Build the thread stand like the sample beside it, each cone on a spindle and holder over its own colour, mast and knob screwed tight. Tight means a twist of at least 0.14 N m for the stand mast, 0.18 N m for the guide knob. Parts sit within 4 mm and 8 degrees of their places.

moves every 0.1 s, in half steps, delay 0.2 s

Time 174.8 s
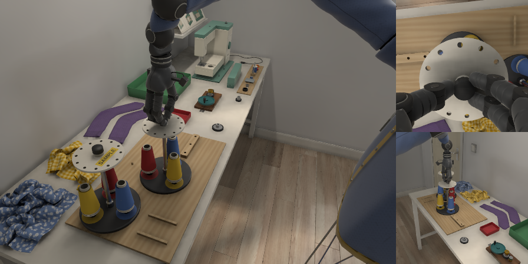C537 R478623436500600500434500425017t500480676i515519677m485519678e568513492

R501494494500602500500e492530510
R501494494500602500500e491524506
R498494492500588500500e498492492
R499494494502568500500t500512495i500493497m500492497e505458476
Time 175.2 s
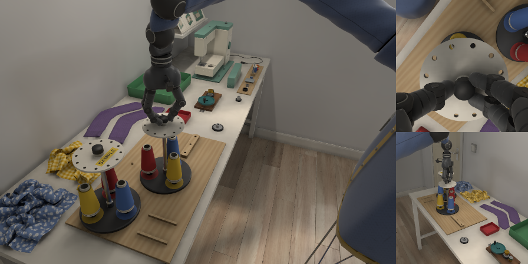C537 R479624436500600500401500489017t500480676i515519677m485519678e567519495

R499492494502540500500t500504498i500497499m500497499e504454474
Rt500499500i500501500m500501500e503462479
R499494496500482500500t500498500i500502500m500502500e508462480
R502494498500452500500t500498500i500504500m500503500
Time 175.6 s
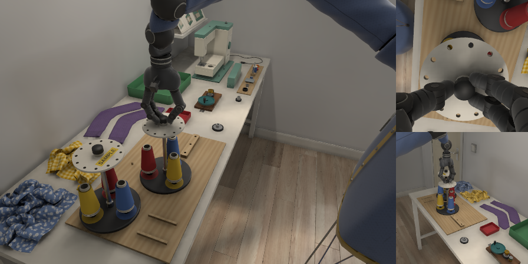C537 R479624435500600501404500529018t500479676i515519677m485520678e568513491

R502496498500426500500t500497500i500504500m500504500e507470484
R502498500498408500500t500493500i500507500m500507500
R500500502500404500500t500493500i500506500m500507500
R500498502500410500500t500495500m500505500
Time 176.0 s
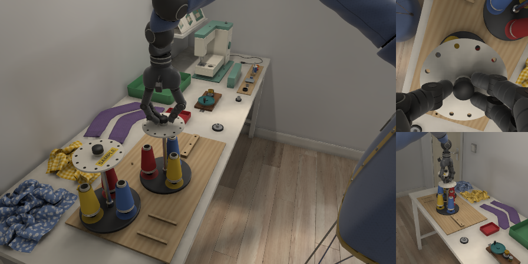C537 R478623435500600501400500492026t500475676i515523678m485524678e570504486

R500498498500410500500i500503500m500502500
R502498498500402500500
R500498498500396500500e502472473
R500498498500394500500
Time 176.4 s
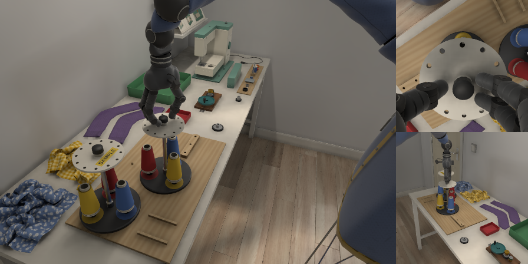C537 R478623436500600500421500438037t500469677i515528678m485529678e571500484

R500496498500392500500e503466467
R498496498500392500500
R498496498500392500500e499466461
R498500498500392500500
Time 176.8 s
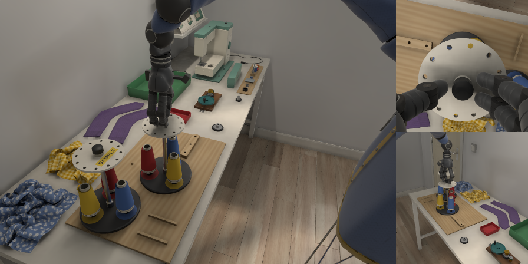C537 R478623436500600500495500400037t500469677i515529678m485529678e572491476

R499498496500392500500e500468457
R499498496500392500500
R499496496500394500500e499470453
R499498496500392500500
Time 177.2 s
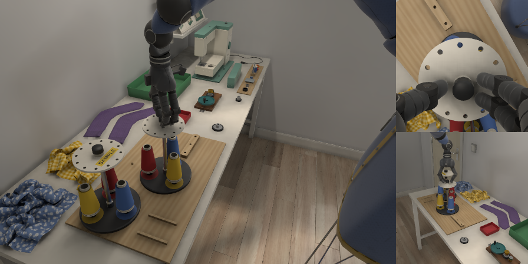C537 R477623436500600500566500425037t500469677i515529678m485529678e573484467

R499498496500392500500
R499498494500394500500e499474449
R501498496500394500500
R501496494500394500500
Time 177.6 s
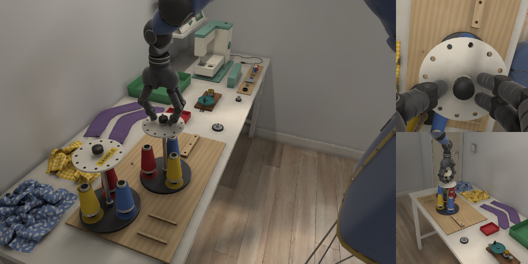C537 R477623436500600500599500484037t500469677i515529678m485529678e573479460

R501496496498392500500e498480447
R501498496498392500500
R503498495500394500500
R503498495500398500500e493492463
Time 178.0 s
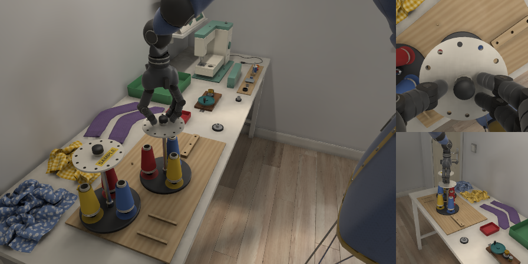C537 R477623435500600500582500557037t500469677i515529678m485529678e573473448

R502498498500402500500e494498485
R503498497500402500500e496504501
R503498497500404500500t500503500i500498500m500497500e495506507
R503498497500418500500t500512500i500489500m500488500e497510523
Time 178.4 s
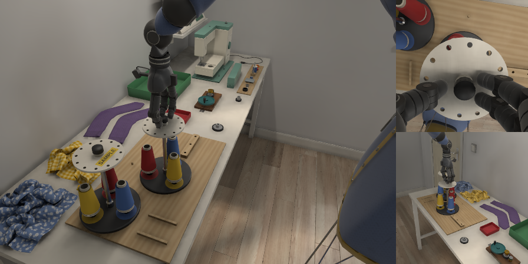C537 R477623435500600501513499599037t500469677i515529678m485529678e573470440

R503498497500434498500e497516540
R502498498500460498500t500507500i500493500m500494500
R500496498500484500500t500503499m500498499
Rt500508496i500496498m500495497e496506509
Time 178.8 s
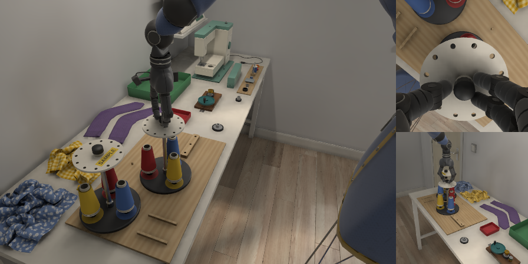C537 R478623435500600500463500593022t500478677i515522678m485522678e574471444

Rt500514494i500491497m500490496
Ri500491496
Rt500514494i500490496m500488496
Rt500512495i500492497m500490497
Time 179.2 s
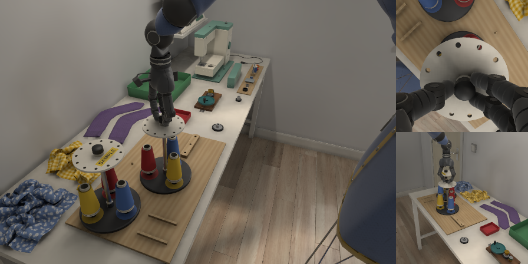C537 R478623435500600500457500590017t500480676i515520677m485520677e574472445

R500496498500510500500t500509497i500495499m500492498e496512517
R500496498500534500500e495518534
R500496498500560500500
R497496497500584500500t500511496i500493498m500491497
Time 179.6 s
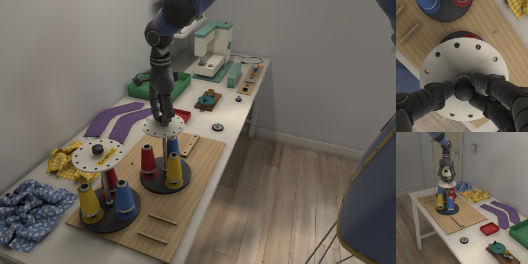C537 R478623435500600500462500592017t500480676i515519677m485520678e574472446

R497496497500602500500m500492497
R498496498500608500500t500512495m500491497
R498496498502608500500t500514495i500491497m500489497
R500496498502606500500m500489496
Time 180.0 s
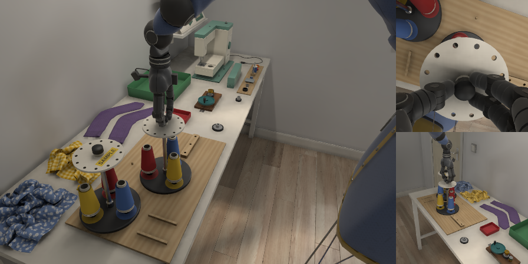C537 R477623435500600500523500597017t500480676i515519678m485520678e573477456

R500496498502606502500t500515494i500490496m500488496e491536543
R500496500500608502500
R500494500500608500500e493538541
R500494500500608500500
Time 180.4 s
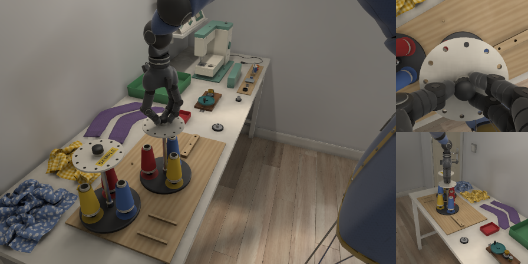C537 R477623435500600500589500545017t500480676i515519677m485520678e572486470

R502494498502608500500
R502494498502608500500e492540535
R502494498500606500500
R503494497500606500500e493538532
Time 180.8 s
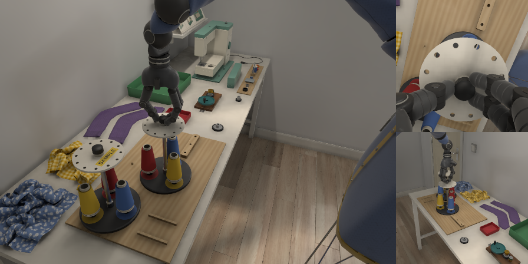C537 R477624436500600500598500479017t500480676i515519677m485519678e571492476

R503494497502606500500
R503494497502608500500
R503494495500608500500e492540527
R503494495500604502500
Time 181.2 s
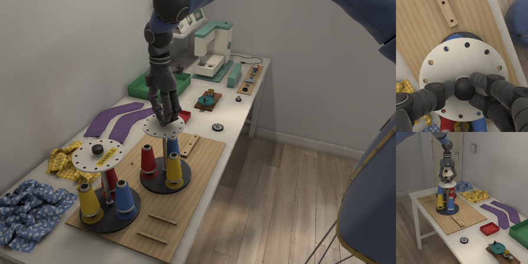C537 R478624436500600500555500417017t500480676i515519677m485519678e570499483

R503494495502602500500
R503494495502602500500e491534516
R503494493500604500500
R503494493500602500500
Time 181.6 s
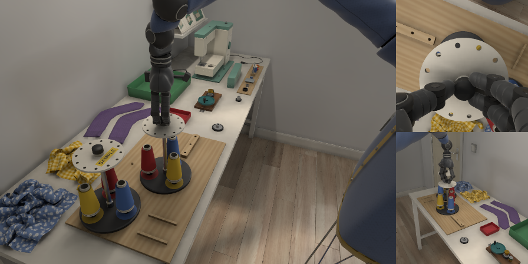C537 R478624436500600500474500403016t500480676i515519677m485519678e569509489

R501494494500602500500e491532512
R501494494500602500500
R500494492500602500500
R498494492500602500500e492530508
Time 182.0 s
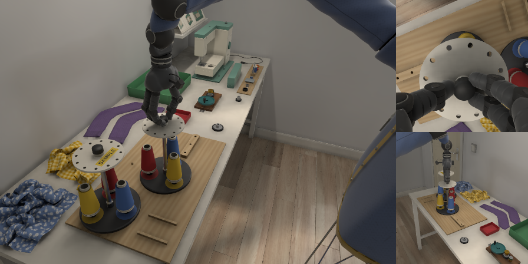C537 R479624436500600500421500438017t500480676i515519677m485519678e568514492

R499494494502602500500e493522504
R499492494502588500500e498490490
R499494494500568500500e505458478
R499494494500540500500e506458480
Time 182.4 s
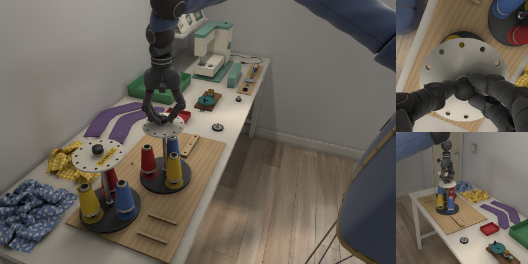C537 R479624435500600500401500513016t500480676i515518677m485519678e567519494

hold
R499494496
hold
Rt500512496i500493498m500491497
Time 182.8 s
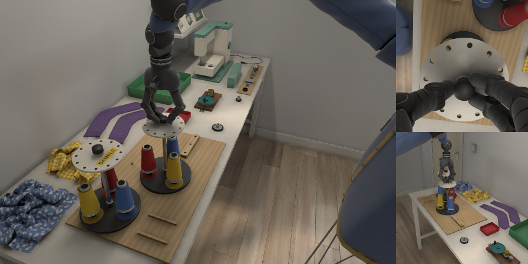C537 R478624435500600500405500530016t500480676i515518677m485519678e568513491

R499494496500500502500t500505498i500497499m500496499e501494496
R499494496500498502500t500499500i500501500m500501500e502482489
R501494496500478500500t500498500i500502500m500502500e504468481
R502494498500452500500t500497500i500503500m500503500
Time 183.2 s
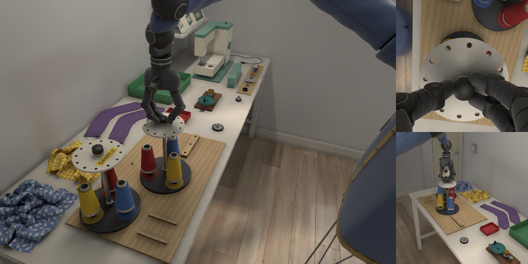C537 R478624435500600500405500531018t500479677i515519677m485519678e568512491

R502496498500426500500t500497500i500504500m500504500e506470480
R500498500500406500500t500492499i500508500m500508499
R502498500500402498500
R500498500500406500500t500495500m500505500
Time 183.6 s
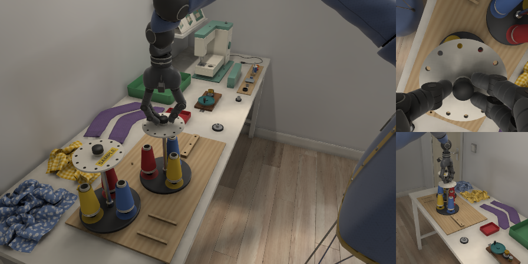C537 R478623435500600500402500482027t500474677i515524678m485525678e570504486

R500498500500406500500
R500498500500400500500
R500498498500396500500
R500498498500394500500m500499500e499470469
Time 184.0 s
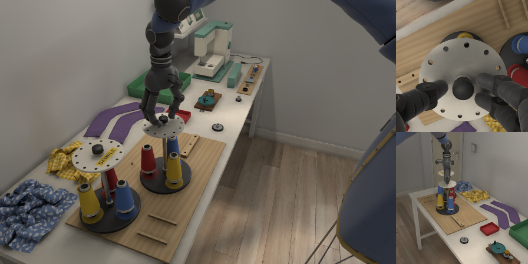C537 R478623436500600500429500430038t500469676i515528678m485530678e571500484

R500498498500394500500
R500498498500394500500e500466463
R498498498500394500500
R498496498500394500500e501468459
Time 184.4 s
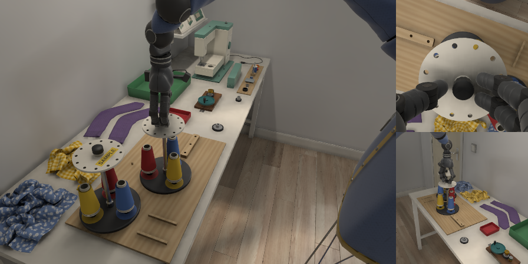C537 R478624436500600500507500400037t500469677i515529678m485529678e572491476

R499498496500394500500
R499498496500394500500e500470455
R497496497500394500500
R499496496500392500500
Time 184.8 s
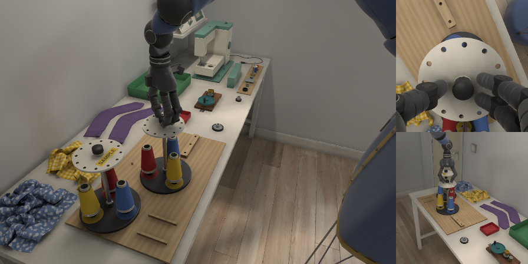C537 R478623436500600500574500433037t500469677i515529678m485529678e573484467

R501498496500394500500e498472453
R501498496500394500500
R499498494500394500500e498476447
R501498494498394500500
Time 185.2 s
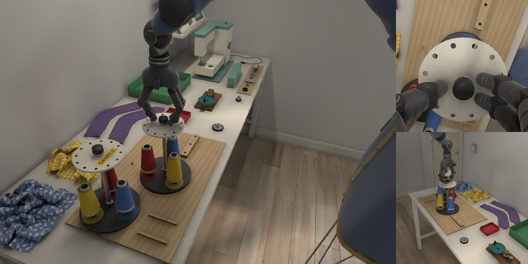C537 R477623436500600501600500503037t500469677i515529678m485529678e573477457

R501498496498394500500e498480447
R501498496500394500500
R501498496500396500500
R503498495500396500500e496492466
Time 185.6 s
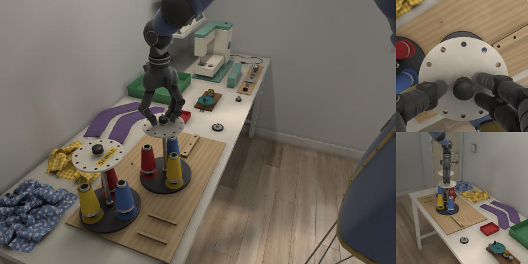C537 R477623435500600500570500572037t500469677i515529678m485529678e573472445

R503496497500404500500t500508500i500494500m500493500e497500495
R503496497500422500500t500512500i500489500m500488500e497512530
R502498498498446500500t500512500m500488500e497518542
Rt500504500m500494500
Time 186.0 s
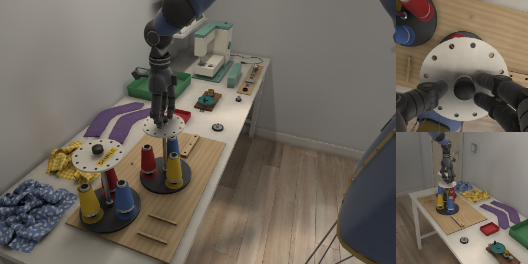C537 R478623435500600501509499600027t500475677i515524678m485524678e573471442

R502498498500494500500t500504498i500499499m500497498
Rt500514493i500493496m500491495
R499498494502510500500t500518491i500490495m500488494e493516524
R499498496500532500500t500515493i500491496m500489495e493534567
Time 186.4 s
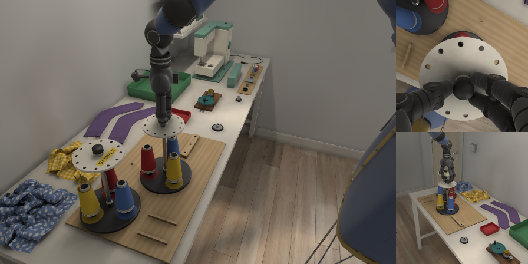C537 R478623435500600500498500600019t500479676i515520677m485521678e574472445

R498496498500560500500t500516493i500488496m500486495e491560611
R498494500500586502500t500518493i500486496m500484495e487582630
R498494500500602502500t500521491i500484494m500482494
R498494500500608500500t500522490i500484494
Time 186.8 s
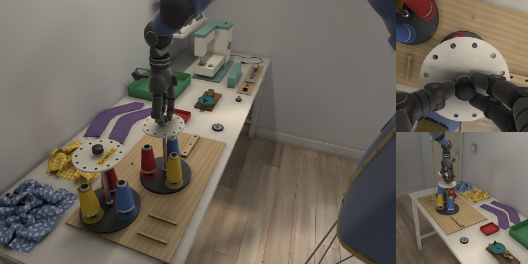C537 R477624435500600500536500593017t500480675i515520677m485520677e572482464

R498494498502608500500
R498494498502608500500
R500494498500608500500
R500494500500606500500
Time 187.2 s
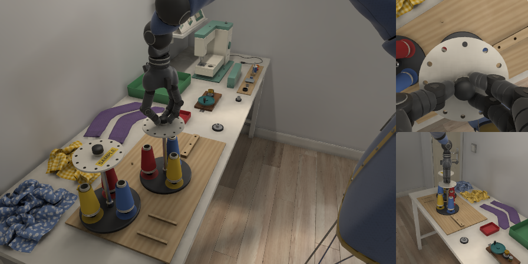C537 R477624435500600501586500551016t500480675i515519677m485519677e571489473

R502494500500606502500
R502494500502606502500e494538528
R502494500500604500500
R502494498500598500500e494520512
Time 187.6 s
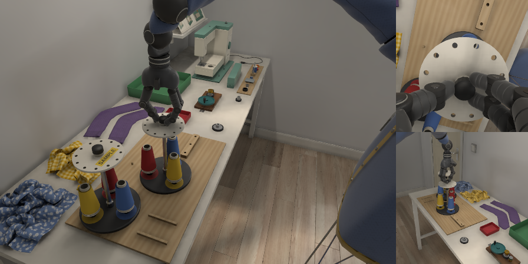C537 R477624436500600500594500467016t500480675i515519677m485519677e570500483

R503494497500592500500
R503494497502596500500
R503494497502602500500e492534518
R503494497502604500500
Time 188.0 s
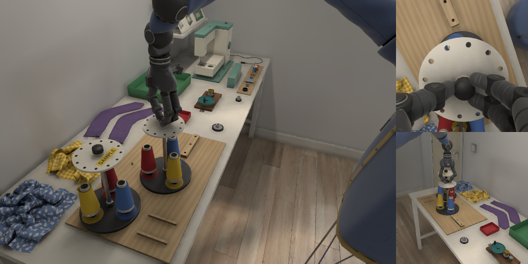C537 R477624436500600500551500414016t500480676i515519677m485519677e569506487

R505494495500602500500
R503492495500602502500e493532516
R503494495500602500500e494526512
R503494493502588500500e496498493
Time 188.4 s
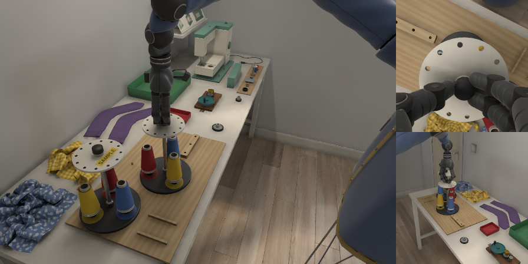C537 R478624436500600500489500401016t500480675i515519677m485519677e569511491

R503494493502570500500e503464477
R501494494502542500500e502462475
Rt500521491m500484494
Ri500486495
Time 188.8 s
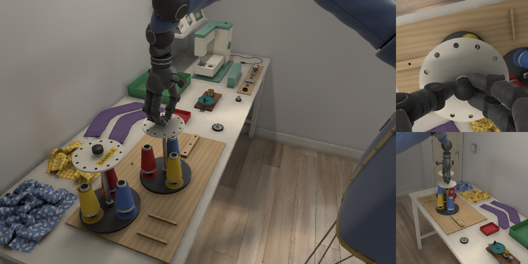C537 R478624436500600501436500423016t500480676i515519677m485519677e569510490

Rt500523490i500485494m500483494
R501494496500500500500
R501494496500514500500
R501494494500532500500
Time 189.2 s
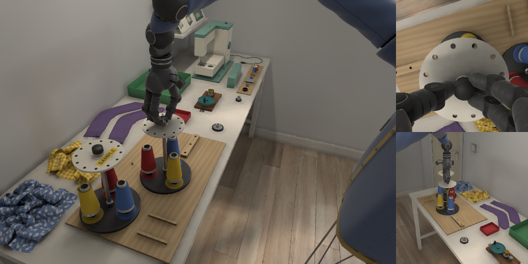C537 R478624436500600500434500425016t500480676i515519677m485519677e569508489

R501494494500542500500e499494494
R501494494500546500500e501482485
R501494494500546500500t500522490i500486495m500484494
R501494494500546500500
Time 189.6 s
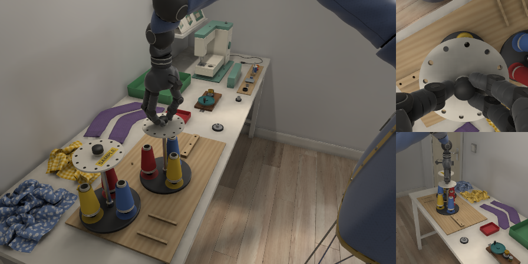C537 R478624436500600500418500442016t500480676i515519677m485519677e569508489

R501494494500544500500t500523489i500485494m500483493
R501494494500546500500e495502497
R501494494500546500500e499482486
R501492494500546500500
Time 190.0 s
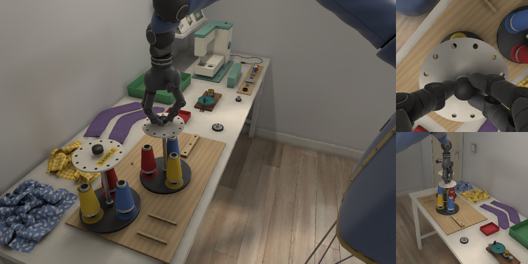C537 R479624436500600500403500475016t500480676i515518677m485519677e569508489

R499494494500546500500
R499494496500546500500e495516505
R499492496500546500500
R499492496500546500500
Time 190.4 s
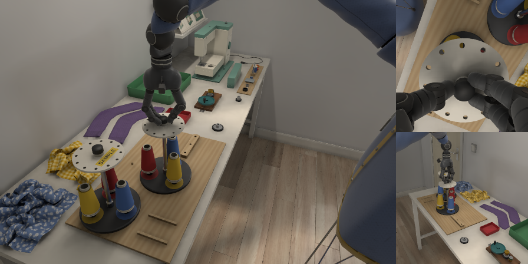C537 R479624435500600500400500504015t500480676i515517676m485519677e569507489

R499492496500532500500
R500494498500514500500i500488495
hold
R501498496500500500500
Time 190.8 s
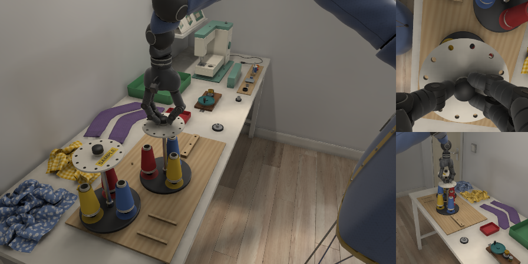C537 R478624435500600500404500529015t500480676i515517676m485520677e569510490

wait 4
Rt500516494i500491497m500487496
Rt500505498i500497499m500496499
Rt500499500i500501500m500501500
Rt500498500i500502500m500502500
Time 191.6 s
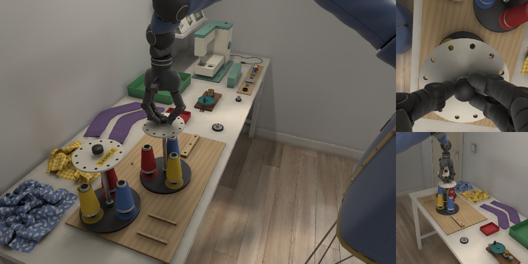C537 R479624435500600501404499528015t500480675i515517676m485520678e569510490

Rt500497500i500504500m500503500
Rt500496500i500505500m500504500
Rt500492500i500510501m500507500
hold
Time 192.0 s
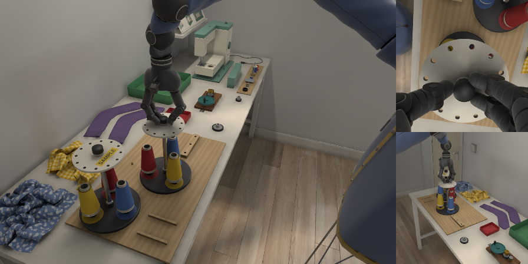C537 R478624435500600500404500529022t500477676i515520677m485523678e569510490

Rm500504500
Rm500501500
R502494498
R500482498
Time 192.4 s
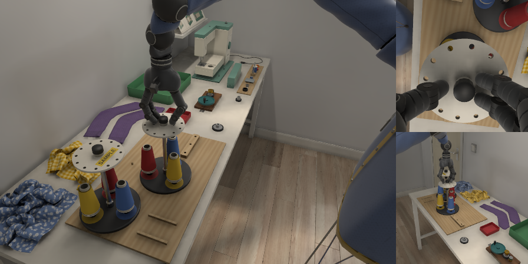C537 R479624435500600500404500529036t500470676i515528678m485529678e569510490

R502470498t500494500i500506500m500506500
R505464497t500488500i500512500m500511500
R516464496e514474497
R536460494m500507500e531448493
